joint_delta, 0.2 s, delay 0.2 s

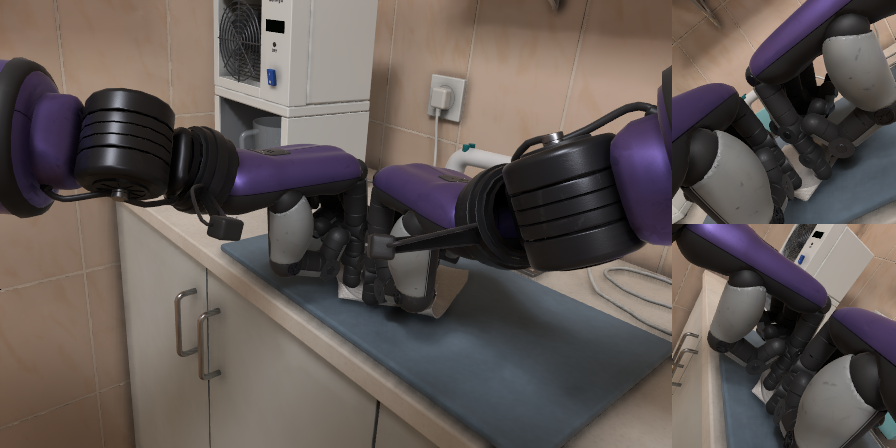R joints -53 126 40 124 9 -35 108, 798 -277 875, 36 22 -91, 87 26 41, 0, tips 37 76 141, 32 73 214, 11 76 130, -17 70 116, -39 68 105. L joints 86 12 -90 92 -153 40 -116, 837 -246 876, 30 -37 -88, -65 59 -47, 0, tips 36 -77 140, 32 -73 213, 11 -76 130, -18 -70 116, -39 -68 105. Torso joints 342. Camera 169 -255 1204, 93 5 -37, 8 -99 7

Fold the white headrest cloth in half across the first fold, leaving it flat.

R497501500498499500501500t501501500i500499499m500500501r500500501l500500500 L501509498502504494496501t500500500i499500500m500500500r500500500l500500500
